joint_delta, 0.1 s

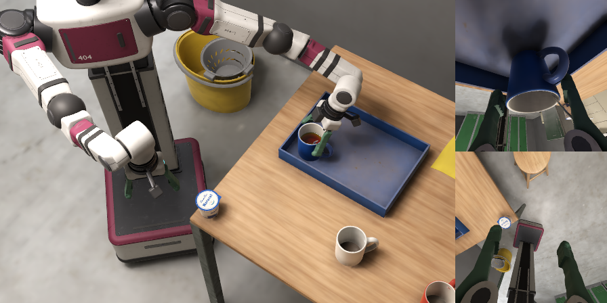R joints 88 -9 34 -164 114 -146, 510 86 348, 0 0 -100, 0 -100 0, 100. L joints 3 62 30 -93 88 -145, 267 539 82, 2 -42 -90, 100 5 0, 100. Torso joints 801. Camera 1347 245 1760, -54 2 -84, 15 99 -7

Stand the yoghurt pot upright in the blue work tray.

R498500504499502501500 L493519515514514509494
